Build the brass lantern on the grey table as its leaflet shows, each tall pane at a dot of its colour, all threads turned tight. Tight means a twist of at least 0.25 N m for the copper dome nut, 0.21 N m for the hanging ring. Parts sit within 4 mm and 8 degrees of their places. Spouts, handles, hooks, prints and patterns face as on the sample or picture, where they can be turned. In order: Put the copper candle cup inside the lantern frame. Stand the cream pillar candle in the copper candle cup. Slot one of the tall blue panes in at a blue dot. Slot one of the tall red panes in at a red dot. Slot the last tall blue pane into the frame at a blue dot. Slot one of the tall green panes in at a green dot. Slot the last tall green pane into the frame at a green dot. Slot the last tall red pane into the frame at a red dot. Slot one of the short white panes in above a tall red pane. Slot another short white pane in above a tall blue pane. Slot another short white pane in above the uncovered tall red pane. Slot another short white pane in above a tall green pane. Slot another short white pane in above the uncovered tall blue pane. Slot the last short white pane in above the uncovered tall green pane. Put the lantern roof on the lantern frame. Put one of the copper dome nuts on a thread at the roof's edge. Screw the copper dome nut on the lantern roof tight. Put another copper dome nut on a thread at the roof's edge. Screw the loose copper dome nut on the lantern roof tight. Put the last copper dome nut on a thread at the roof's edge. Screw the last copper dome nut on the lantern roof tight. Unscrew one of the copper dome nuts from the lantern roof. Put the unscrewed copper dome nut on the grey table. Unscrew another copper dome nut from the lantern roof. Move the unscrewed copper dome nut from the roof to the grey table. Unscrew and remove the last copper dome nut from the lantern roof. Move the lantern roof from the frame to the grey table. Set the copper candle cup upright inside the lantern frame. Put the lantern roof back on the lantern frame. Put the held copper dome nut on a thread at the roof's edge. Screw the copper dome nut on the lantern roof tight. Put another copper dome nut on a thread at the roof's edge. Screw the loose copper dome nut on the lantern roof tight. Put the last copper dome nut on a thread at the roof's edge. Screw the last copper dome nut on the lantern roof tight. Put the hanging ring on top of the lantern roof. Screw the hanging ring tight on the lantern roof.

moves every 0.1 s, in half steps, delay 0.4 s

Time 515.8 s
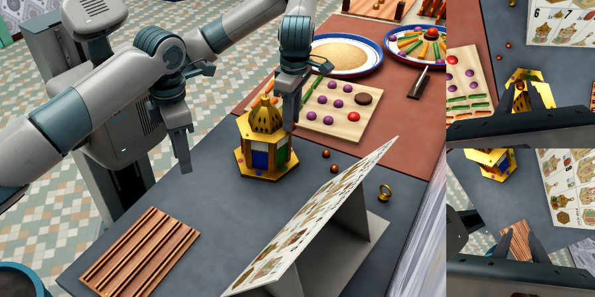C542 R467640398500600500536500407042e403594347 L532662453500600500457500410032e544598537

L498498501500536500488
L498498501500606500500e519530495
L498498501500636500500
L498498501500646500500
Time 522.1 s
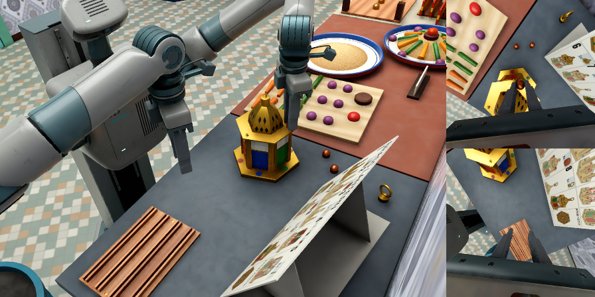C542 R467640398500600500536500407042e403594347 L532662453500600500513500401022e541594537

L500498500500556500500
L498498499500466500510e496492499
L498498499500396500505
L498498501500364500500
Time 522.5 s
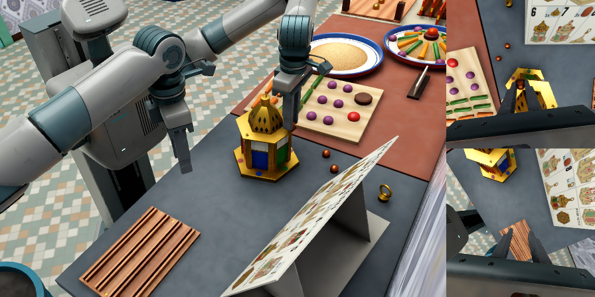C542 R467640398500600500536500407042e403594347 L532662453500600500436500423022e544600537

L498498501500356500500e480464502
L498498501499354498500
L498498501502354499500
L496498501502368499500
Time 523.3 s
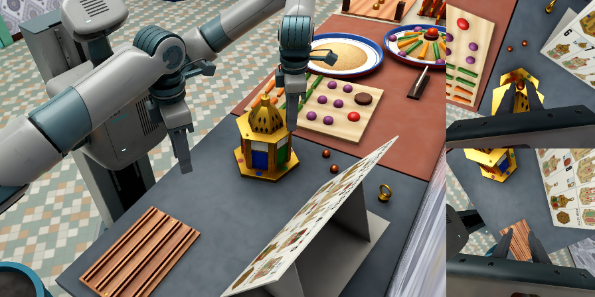C542 R467640398500600500536500407042e403594347 L532662453500600500508500400027e541594537

L498498501500634500500e521536494
L498498501500636500493
L498498501500636500500
L498498501500630500500e517532493
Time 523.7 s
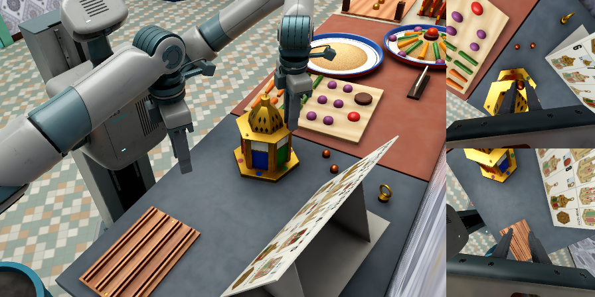C542 R467640398500600500536500407042e403594347 L532662453500600501515501401023e541594537

L498498501500594500500
L498498501500552500500
hold
hold
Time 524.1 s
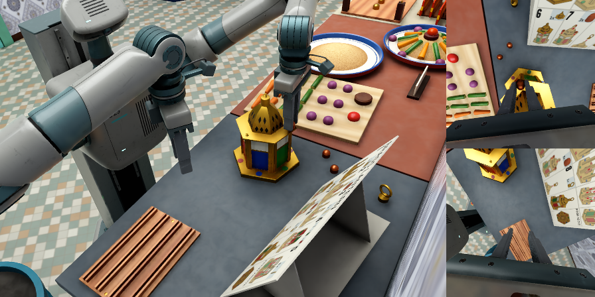C542 R467640398500600500536500407042e403594347 L532662453500600501442501418023e544600537

hold
hold
L498498501500458500510
L498498501500414500505e490480501
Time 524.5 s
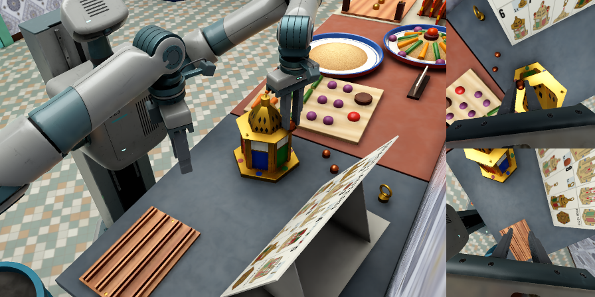C542 R467640398500600500536500407042e403594347 L532662453500600500414501449023e545602536

L498498501500378500500
L498498501500366500500
L496498501500364500500e482466501
L496498501500364500500
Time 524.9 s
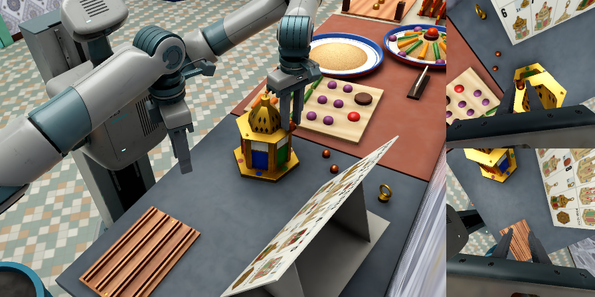C542 R467640398500600500536500407042e403594347 L532662453500600500420501440031e545602536

L498496501500364500500
L498498501500378500500
L498498501500452500500e493486496
L498498501499540498488
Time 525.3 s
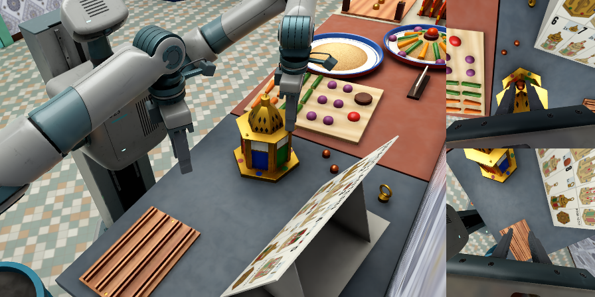C542 R467640398500600500536500407042e403594347 L532662453500600500482500402028e543597537

L498498501499608498500
L498498501500638500500
L498498501500646500500e523538492
L498498501500646500500
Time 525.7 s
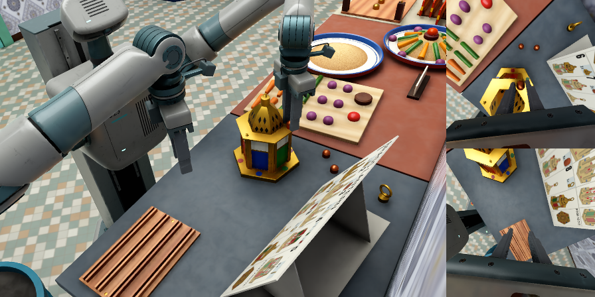C542 R467640398500600500536500407042e403594347 L532662453499600500535500406024e540593538

L498498501500646500500
L498498501500630500500e517532493
L498498501500554500500
L498498501500464500510
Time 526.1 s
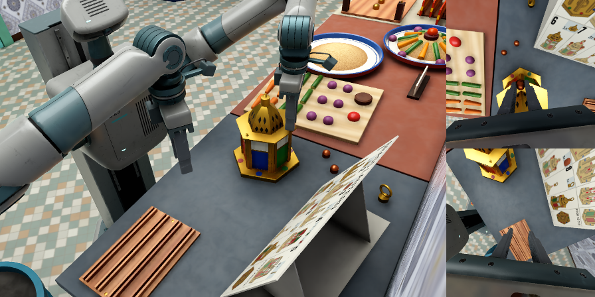C542 R467640398500600500536500407042e403594347 L532662453500600500462500408022e543598537

L498498501500394500505e486474502
L498498501500364500500
L498498501500356500500
L496498501500354500500e480462502
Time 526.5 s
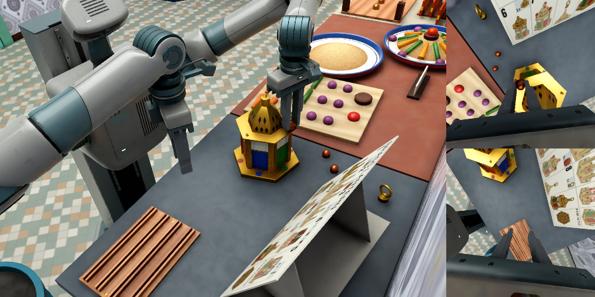C542 R467640398500600500536500407042e403594347 L532662453500600500421500439032e545602536

L496498501499354498500
L496496499499368498500
L498496501500446500500
L498498501500536500488
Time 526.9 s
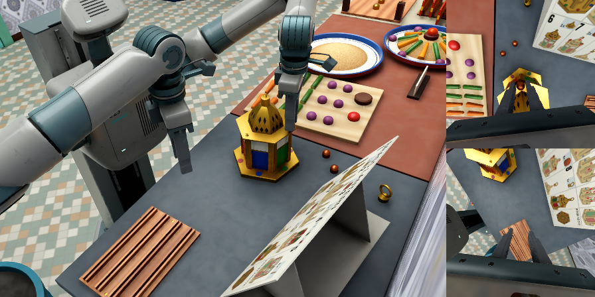C542 R467640398500600500536500407042e403594347 L532662453500600500477500403027e543598537

L500500500500606500500e519530493
L498500501500636500500
L498500501500646500500
L498500501500648500500e521538492
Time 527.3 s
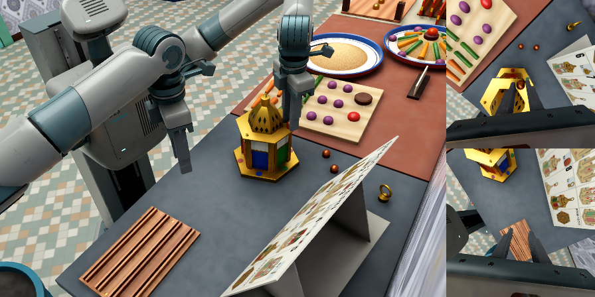C542 R467640398500600500536500407042e403594347 L532662453500600500529500404022e540593538

L498500501500648500500
L498500501500632500500
L498500501500556500500e507514496
L498500501500466500510
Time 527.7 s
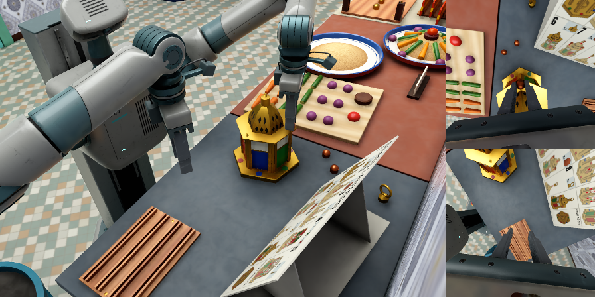C542 R467640398500600500536500407042e403594347 L532662453500600500463500407022e543597537

L498500499500394500505
L498498499500364500500e484466500
L498496501500356500500
L498496501500354500500
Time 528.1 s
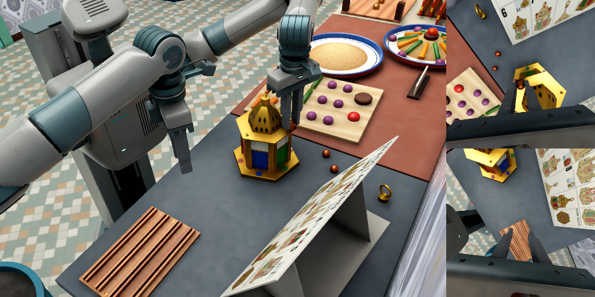C542 R467640398500600500536500407042e403594347 L532662453500600500420500439032e545602536

L498498501499352498500e477462500
L498498501499368498500
L498498501500442500500
L498498501500530500489
